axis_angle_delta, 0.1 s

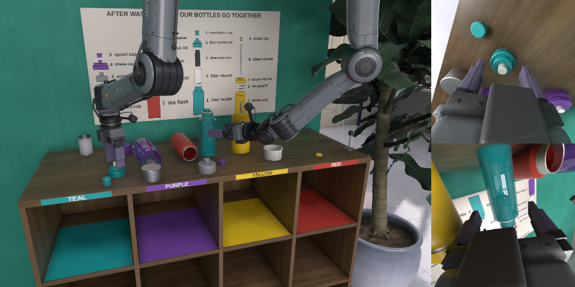R 386 8 1013, 82 56 -14, -57 82 0, 94. L 332 400 953, 0 0 -100, 92 40 0, 71. Base. Camera -744 362 1354, 91 -27 -32, -29 -96 0

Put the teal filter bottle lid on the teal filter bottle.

right position: 2.2 1.6 -0.3; rotation: 0.00 0.00 -1.00 0.5
left position: 0.0 0.0 -1.7; rotation: 0.12 -0.98 0.14 0.1
base: 0.0 0.0 0.0
